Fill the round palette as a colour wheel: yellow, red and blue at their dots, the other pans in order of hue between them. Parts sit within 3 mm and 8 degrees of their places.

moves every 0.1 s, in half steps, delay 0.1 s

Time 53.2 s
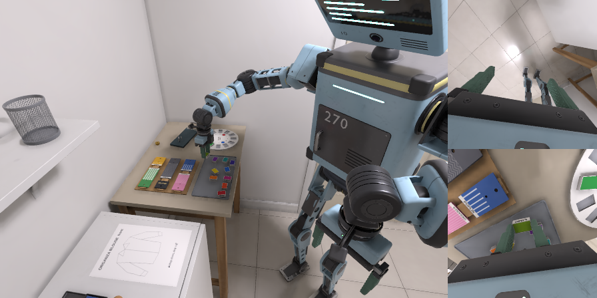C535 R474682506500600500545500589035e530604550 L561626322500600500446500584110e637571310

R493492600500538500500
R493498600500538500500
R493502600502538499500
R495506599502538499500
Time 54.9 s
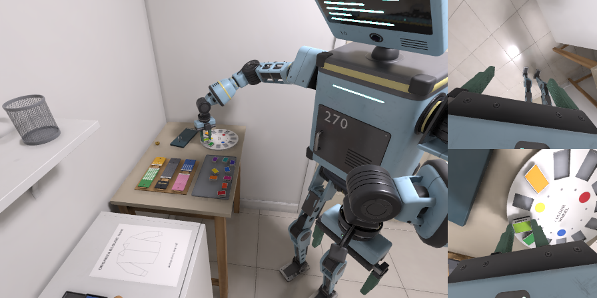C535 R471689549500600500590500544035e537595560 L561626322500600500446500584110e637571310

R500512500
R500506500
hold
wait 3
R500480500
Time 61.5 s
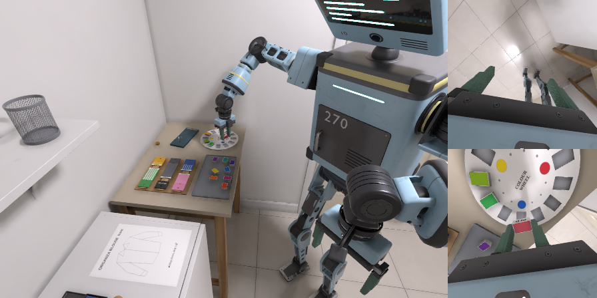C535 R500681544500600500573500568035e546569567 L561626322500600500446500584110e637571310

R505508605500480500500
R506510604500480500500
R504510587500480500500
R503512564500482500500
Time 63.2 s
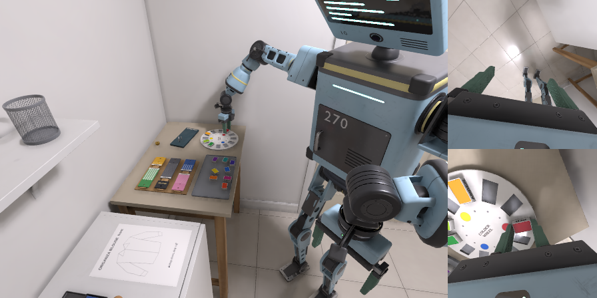C535 R502690576500600500556500583042e548574568 L561626322500600500446500584110e637570310

hold
hold
hold
R500480500
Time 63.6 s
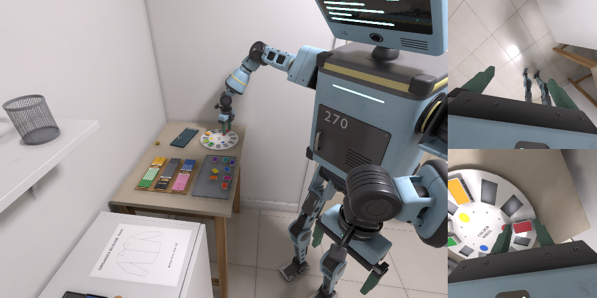C535 R502691576500600500556500583046e547575568 L561626322500600500446500584110e637570310

R500462496500500500504
R499462473500496500500
R498474442500490500500
R498482417500488500500
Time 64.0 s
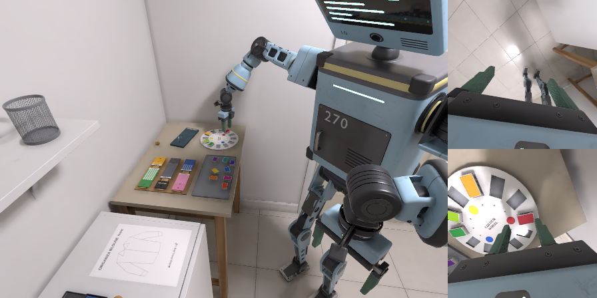C535 R501685572500600500554500584050e549570569 L561626322500600500446500584110e637570310

R496486402500490500500
R496488393500490500500
R496492393500490500500
R496496393500488500500
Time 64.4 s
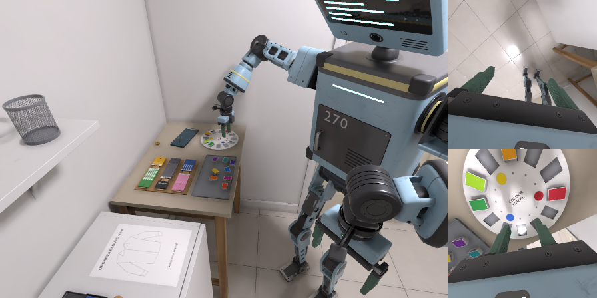C535 R501682550500600500546500589050e548568568 L561626322500600500446500584110e637570310

R497498394500488500500
R497502394500490500500
R496506393500490500500
R496510393498490501500
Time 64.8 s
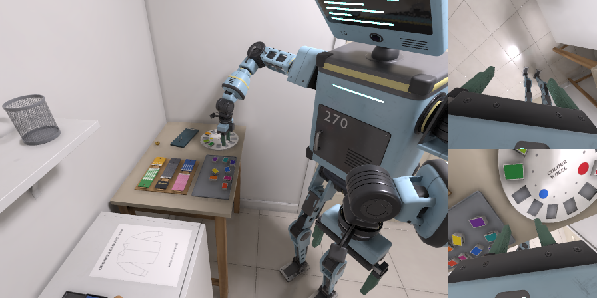C535 R500682527500600501539500592050e544576566 L561626322500600500446500584110e637570310

R496512397498488501500
R497514415500488500500
R499516435500490500500
R499510464
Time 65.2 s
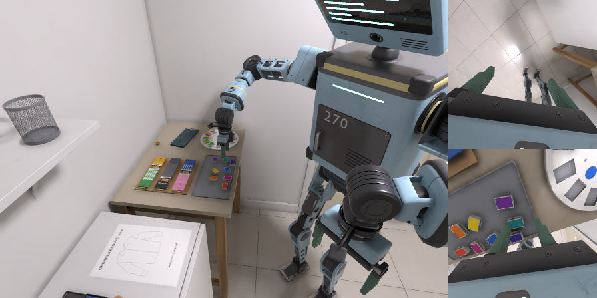C535 R499684506500600500531500595050e539590562 L561626322500600500446500584110e637570310

hold
hold
hold
hold
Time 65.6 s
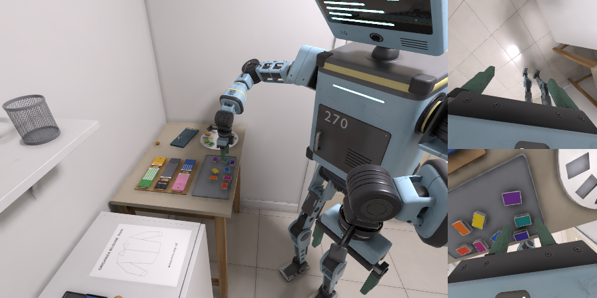C535 R499685504499600500530500595050e537594560 L561626322500600500446500584110e637570310

hold
R500516500
R500530500
R500532500
R500526500500500500483
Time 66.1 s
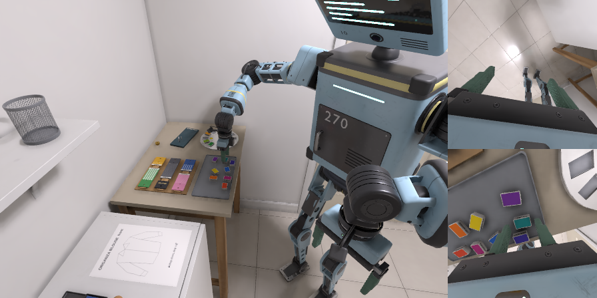C535 R499688504500600500530500595050e537596559 L561626322500600500446500584110e637570310

R500516500
hold
R500502500
hold
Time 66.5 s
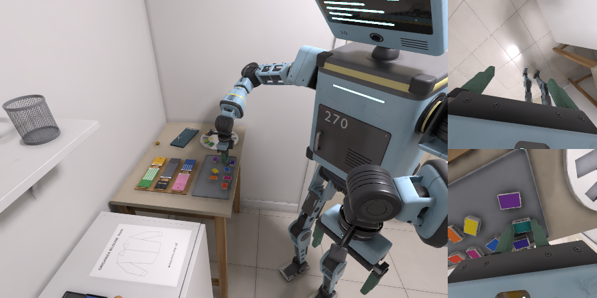C535 R499692504500600500530500595035e537598558 L561626322500600500446500584110e637570310

hold
R500476500
R498454505500498500500
R490450528500492500500
R485462552499488498500
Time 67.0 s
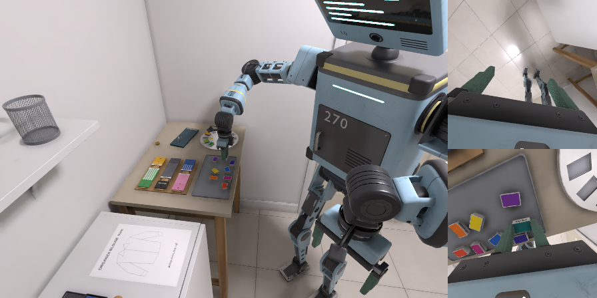C535 R499686505500600500528500596035e537595560 L561626322500600500446500584110e637570310

R475474575500486500500
R471484589500484500500
R470494596500484500500
R471504593500486500500
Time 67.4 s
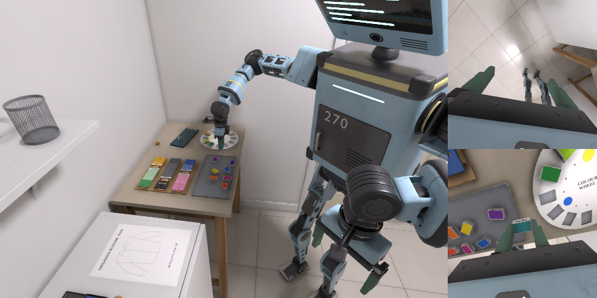C535 R493681522500600500517500598035e541584564 L561626322500600500446500584110e637570310

R477514579500486500500
R482522560500486500500
R489526531500490500500
R498524508
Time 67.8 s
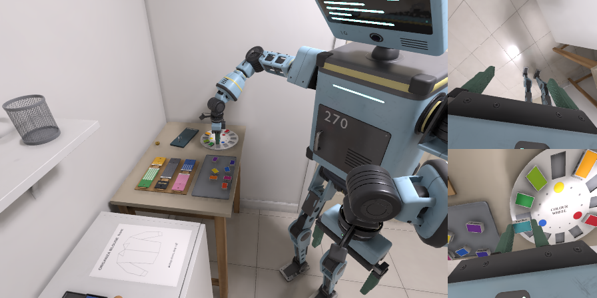C535 R488684537500600500507500600035e542581565 L561626322500600500446500584110e637570310

R502516499
R500506500
hold
hold
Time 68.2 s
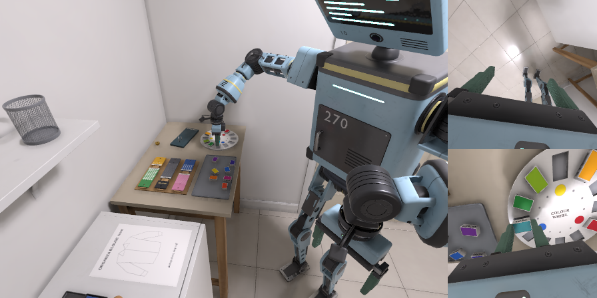C535 R488687537500600500507500600035e542583565 L561626322500600500446500584110e637570310

R502508499
R502516499
R502518499
R500516500500500500511
